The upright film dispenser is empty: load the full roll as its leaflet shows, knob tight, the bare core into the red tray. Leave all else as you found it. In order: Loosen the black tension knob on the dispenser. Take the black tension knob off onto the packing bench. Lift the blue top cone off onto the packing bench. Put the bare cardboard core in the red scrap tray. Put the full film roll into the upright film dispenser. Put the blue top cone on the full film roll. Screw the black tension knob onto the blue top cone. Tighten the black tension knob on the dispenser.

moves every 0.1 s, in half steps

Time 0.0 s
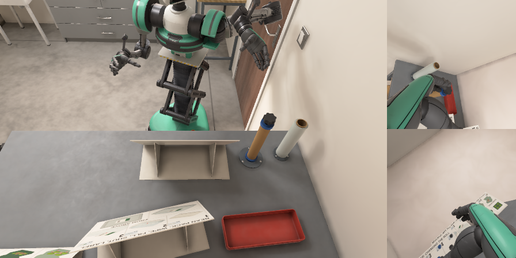C553 R432674472572488432434460437096t515488623i521606624m504606625r487607622l472604602e423735591 L565632437474510404411458520096t515512623i521394624m504394625r487393622l472396602e609642547

hold
R500496500e494496502 L500496500
R501486502e483484504 L501486502e501484504
R501472502e476470507 L501474504e500468507
R500462503e474456509 L501464504e502456506
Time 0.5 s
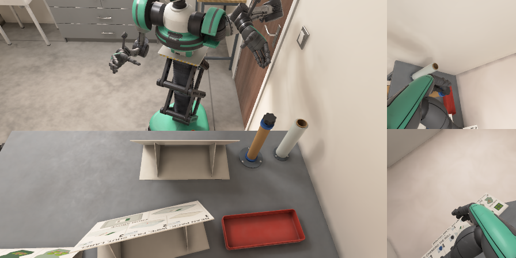C553 R432670472572488432434460437096t515488623i521606624m504606625r487607622l472604602e421732592 L566628437474510404411458520096t515512623i521394624m504394625r487393622l472396602e609639547

R500454503498500501500e479450505 L501454502e504450502
R500448500e487452499 L501446502498500501500e505448497
R500450500e490452500 L500450500e505450497
R500452500e491452501 L499454498500500500500e505452497
R500456500e490452503 L499456498e503452498
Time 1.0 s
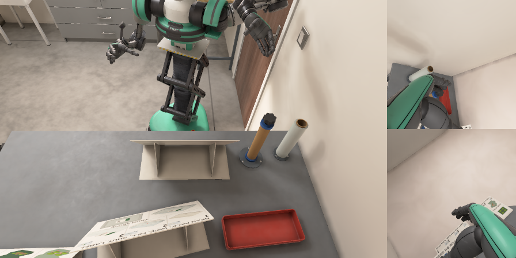C553 R432657472572488432434459437096t515488623i521606624m504606625r487607622l472604602e417719592 L566615437474509404412458520096t515512623i521394624m504394625r487393622l472396602e610626547

R499460498e489452505 L500458500e503454498
R500460500e491452504 L500460500e504454499
R500458500e492452503 L500458500e503454498
R500460500e491452504 L499460498e503454498
R499460498e491452504 L499460498e503454498
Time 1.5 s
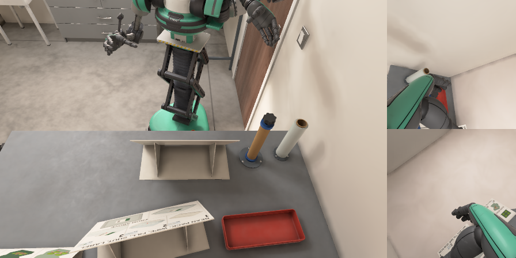C553 R432646472572488432434459437096t515488623i521606624m504606625r487607622l472604602e415707593 L566604437474509404412458520096t515512623i521394624m504394625r487393622l472396602e610614546

R499458498e492452503 L499458498e502454499
R500458500e494452502 L500458500e502454499
R500460500e493452505 L500460500e502454499
R500460500502500499500e493452505 L500458500e502452499
R500458500e491450504 L499458498e502452499
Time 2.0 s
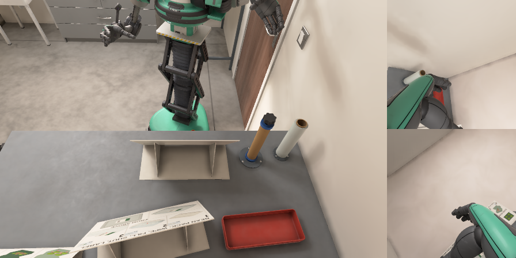C553 R432635472572488432434460437096t515488623i521606624m504606625r487607622l472604602e413694593 L566593437474509404411458520096t515512623i521394624m504394625r487393622l472396602e611602546

R499458498e491452504 L499460498e500452500
R499460498e492452503 L499460498502500499500e500454500
R500464500e492452506 L499462498e500454500
R500470500e485450510 L499468498e500456503
R500478500e486462508 L500480500e499466506
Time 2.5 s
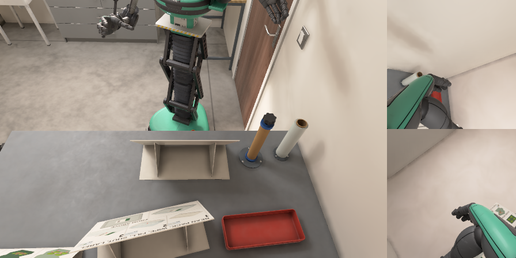C553 R432625472572488432434460437096t515488623i521606624m504606625r487607622l472604602e410681595 L566583436474510404411458520096t515512623i521394624m504394625r487393622l472396602e611589546

Re491480504 L498490501e499484506
hold
hold
hold
hold
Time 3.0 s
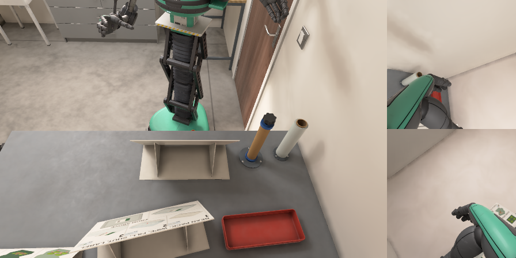C553 R432625472572488432434460437096t515488623i521606624m504606625r487607622l472604602e409679595 L565583437474510404411458520096t515512623i521394624m504394625r487393622l472396602e611587546

hold
Lr500501500
Li501500500m501500500r500518501l500505503
Li502500500r501547490l503533506
Li502500500m502500500r502562461l507560489
Lr502543450l507556460
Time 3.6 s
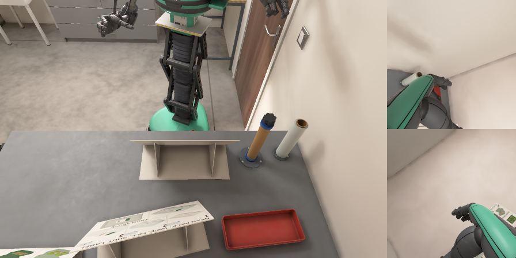C553 R432625472572488432434460437096t515488623i521606624m504606625r487607622l472604602e409679595 L565583437474510404411458520096t515512623i523395624m506394625r489454597l477446601e611587546

Lr501516458l502528455
Lr501502481
Ll501500492
Lr500500498l501500498
L499502498501502502500r500500499l501500498
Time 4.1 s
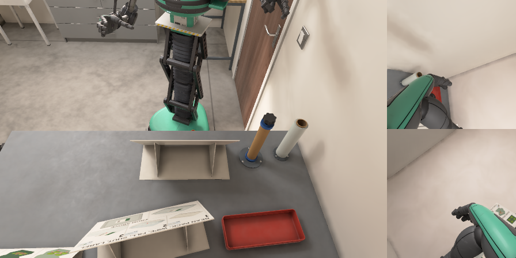C553 R432625472572488432434460437096t515488623i521606624m504606625r487607622l472604602e409679595 L565583437474510404411458520096t515512623i523394624m506394625r490460567l479461562e611587546

L493508497504504502500
L487516495506508505500l500500498
L478526493510512507500
L470536492515518511500
L459544490518522514500
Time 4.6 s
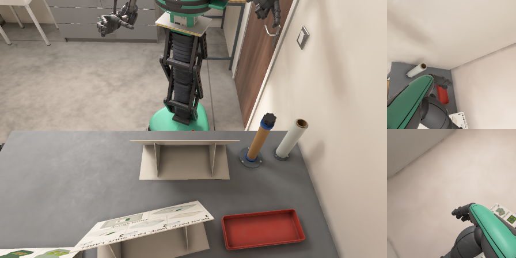C553 R432625472572488432434460437096t515488623i521606624m504606625r487607622l472604602e409679595 L559590435462516409417450525096t515512623i523394624m506394625r490460566l479461560e611589545

L448550493520528518500
L436552496521532522500
L427550500521536527500
L417548505524540530500
L409542510523542535500
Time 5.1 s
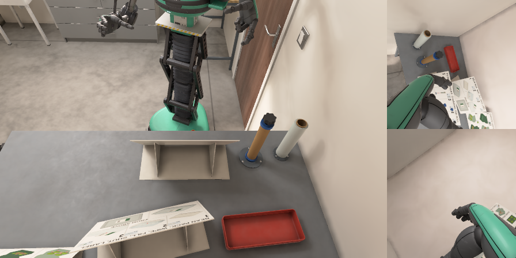C553 R432625472572488432434460437096t515488623i521606624m504606625r487607622l472604602e409679595 L539603436432520429441427536096t515512623i523394624m506394625r490460566l479461560e613594539

L401534516522544541500
L397520521519544548500
L399506523518544553500
L401490523516540557500
L409476520514534561500
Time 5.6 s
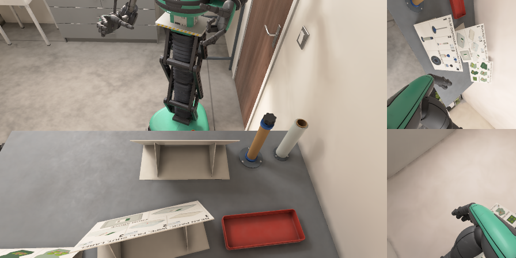C553 R432625472572488432434460437096t515488623i521606624m504606625r487607622l472604602e409679595 L512604443408491461495406534096t515512623i523394624m506394625r490460566l479461560e613601530

L420464512515528566500
L434458500516520567500
L449458487517510566500
L462464471522500565500
L475474454527490562500
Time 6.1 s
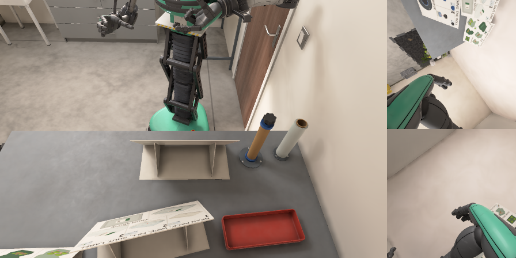C553 R432625472572488432434460437096t515488623i521606624m504606625r487607622l472604602e409679595 L498593440425445464553417517096t515512623i523394624m506394625r490460566l479461560e611609519

L486484436534482559500
L496494422544476555500
L499508412555474549500
L498530411561474545500
L493550417565472537500
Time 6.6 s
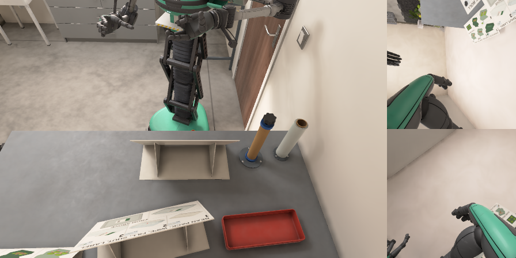C553 R432625472572488432434460437096t515488623i521606624m504606625r487607622l472604602e409679595 L498595417464445424583444501096t515512623i523394624m506394625r490460566l479461560e604613505

L488572428568472527500
L481590442572474518500
L474602460573478510500
L471608476572480505500
L481606491574480504500
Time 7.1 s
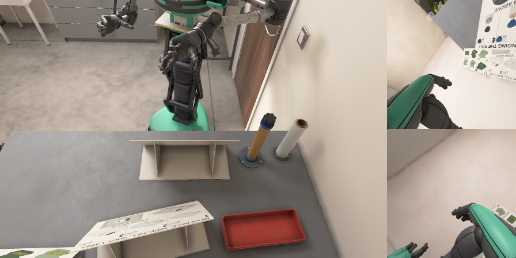C553 R432625472572488432434460437096t515488623i521606624m504606625r487607622l472604602e409679595 L493623404488501401590458489096t515512623i523394624m506394625r490460566l479461560e594613492

L502594496576476510500
Re502500499 L524578500576470517500e482486486
L533564506575466523500e490484493
L532552514572464522500e491482494
L526544523569466522500e490488493
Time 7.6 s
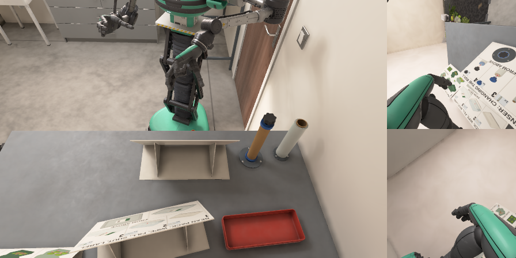C553 R432625472572488432434460437096t515488623i521606624m504606625r487607622l472604602e409679595 L500643407508563422598481494096t515512623i523394624m506394625r490460566l479461560e589610488

L520532528564468521500e491486494
L514522530560472519500e496488498
L510514532556476517500e496488498
L509510533550478516500e497488500
L513508532545480515500e502490503
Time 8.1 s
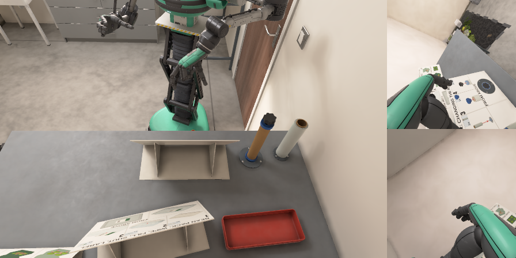C553 R432625472572488432434460437096t515488623i521606624m504606625r487607622l472604602e409679595 L504650417509593465599495512096t515512623i523394624m506394625r490460566l479461560e588606487

L520510532541484513500e506498505
L524508530537488511500
L526512526531490510500
L523512523526492509500
L518508519519494506500
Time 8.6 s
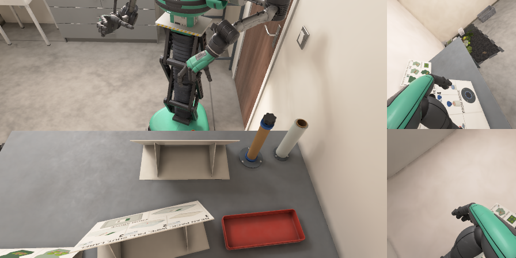C553 R432625472572488432434460437096t515488623i521606624m504606625r487607622l472604602e409679595 L509653425502600494598499521096t515512623i523394624m506394625r490460566l479461560e591607490

L515502514513496505500
L509502509510498503500
L503502505
hold
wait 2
B501500501
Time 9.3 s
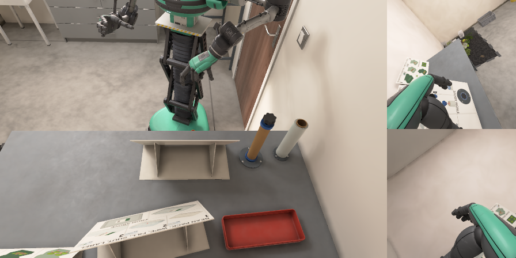C553 R432625472572488432434460437096t515488623i521606624m504606625r487607622l472604602e409679595 L511653427500600500597500522096t515512623i523394624m506394625r490460566l479461560e592608491

B505500505
B510499512
L499500496 B515499518
B520499524
B525499529
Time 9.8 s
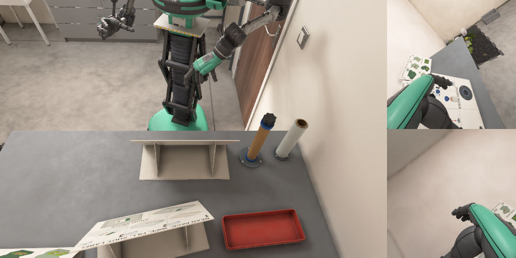C553 R434625464576488436437460433096t515488623i521606624m504606625r487607622l472604602e406679585 L515653423500600499596500527096t515512623i523394624m506394625r490460566l479461560e593608490

B529499535
B533499540
B536498544
B539498547
B542499549
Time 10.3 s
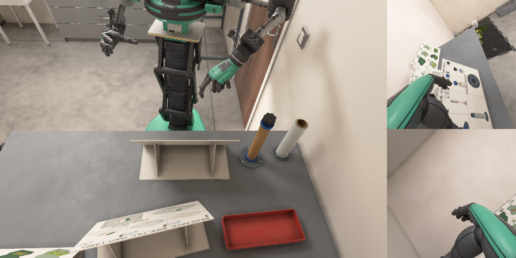C553 R443625440584488447448460425096t515488623i521606624m504606625r487607622l472604602e397679556 L530653411500600500591500541096t515512623i523394624m506394625r490460566l479461560e597608490

B544499551
B544499553
B545499554
B545499553
B544498552
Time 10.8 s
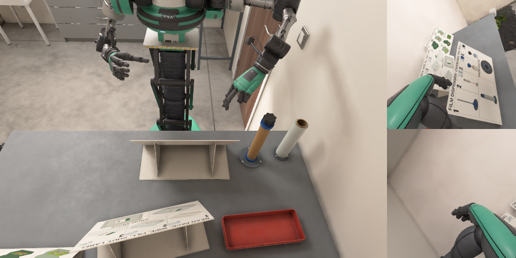C553 R460625411593488465463460416096t515488623i521606624m504606625r487607622l472604602e393679516 L551653399500600500582500558096t515512623i523394624m506394625r490460566l479461560e601608490

B542499550
B540499547
B537499544
B533498540
B529499535
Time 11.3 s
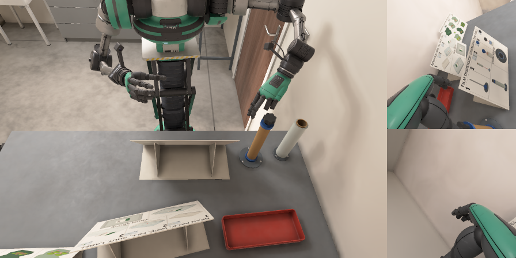C553 R480625388597488481478460411096t515488623i521606624m504606625r487607622l472604602e395679481 L571653392500600500571500571096t515512623i523394624m506394625r490460566l479461560e605608490

B525499530
B521499525
B516499519
B511499513
hold
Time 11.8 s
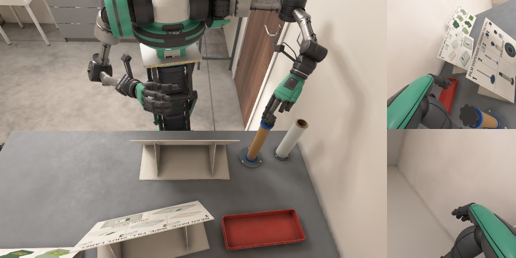C553 R491625379599488489485460409096t515488623i521606624m504606625r487607622l472604602e399679464 L581653390500600500565500576096t515512623i523394624m506394625r490460566l479461560e607608491

hold
hold
hold
hold
hold
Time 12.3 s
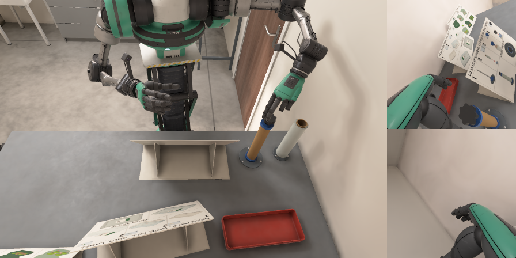C553 R491625380599488489485460409096t515488623i521606624m504606625r487607622l472604602e399679464 L581653391500600500564500576096t515512623i523394624m506394625r490460566l479461560e607608491

hold
hold
hold
L502510506t500499500i500503501m500501500
L505524507500498500500t500494501i500510501m500507500
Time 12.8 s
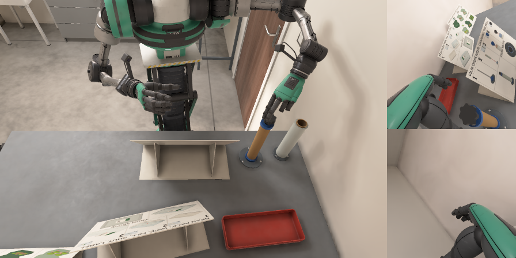C553 R491625379599488489485460409096t515488623i521606624m504606625r487607622l472604602e399679464 L581654391500600500564500576096t515512623i523395624m506394625r490460566l479461560e607608491

L507540510t500489501i500514501m500512500
L508550511500496500500t500485501i501512500m500512500
L506552508t500488500i501511500m500512500
L502544503t500489500i500504500m500512500
L501536502t500494500i500504500m500505500
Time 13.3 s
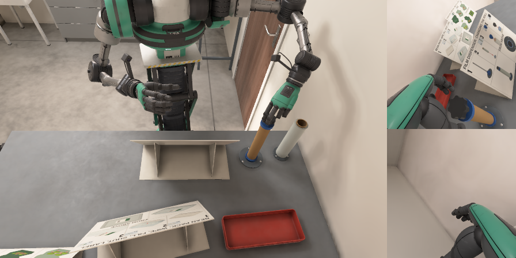C553 R491625379599488489485460409096t515488623i521606624m504606625r487607622l472604602e399679464 L583666393500600500563500578066t515494624i524414626m506412625r490460566l479461560e608611493

L500528500t500499500i500499500
L500516500t500491500i500505500m500503500r500500499l500500499
Lt500499500i500502500m500502500r500499500
Lt500492500i500504500m500505500r500500499
Lt500503500i500500499m500501500r500500501
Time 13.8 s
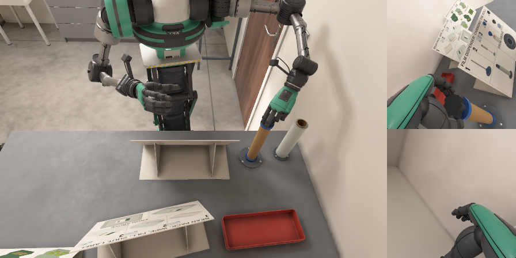C553 R491625379599488489485460409096t515488623i521606624m504606625r487607622l472604602e399679464 L583670393500600500563500578053t515486625i524418626m506418625r490460566l478461559e608612493

Lt500499500i500502500m500502500l501500500
Lt500495500i500507500m500507500
Lt500489500i500512500m500512500
Lt500489500i500512500m500512500
Lt500489500i500506500m500500499
Lt501485496i499507498m500508497r500500498l500500499
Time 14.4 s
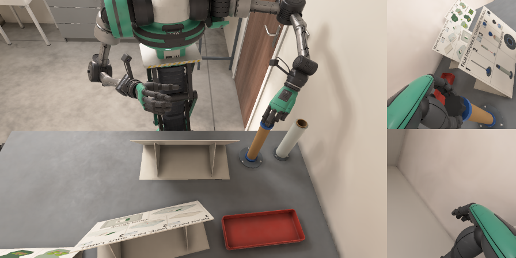C553 R491625379599488489485460409096t515488623i521606624m504606625r487607622l472604602e399679464 L583669393500600500563500578041t515481625i524426626m506425626r490460566l479461559e608612493

Lt503468489i498515496m500516494r500500497l500500498
L500500500t505456481i497523493m499524491r500500497l501500497
L500498500500498500500t505458482r500500497
L499498498500486500500t505456481i497525493m499525491r500500497l501499497
L499498498500472500500r500500497
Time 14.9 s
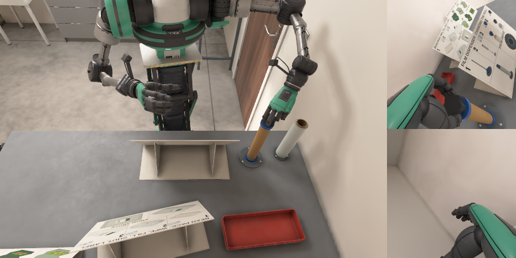C553 R491625379599488489485460409096t515488623i521606624m504606625r487607622l472604602e399679464 L583670393500600500560500580038t514478624i524427625m505426625r490460562l479461556e608612494

L502498499500460500500t507456481r500500497l500500498
L503498498500448500500r500500497l500500498
L503500498499434498500t512456480l500500498
L504500499499420498500
L504500499500412500500r500499498l500499499e497490500
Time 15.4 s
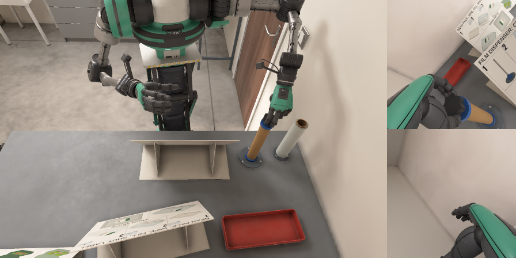C553 R490625379599488489485460409096t515488623i521606624m504606625r487607622l472604602e399679464 L583670393500600500514500599037t514479624i525427625m505426625r490460558l479460552e608612498

L503500500500406500500
L500500500499402498500
L500500500499394498500t504456481i496525492m500523491r499499499l500499499
L502500499498386501500
L502500499498382501500
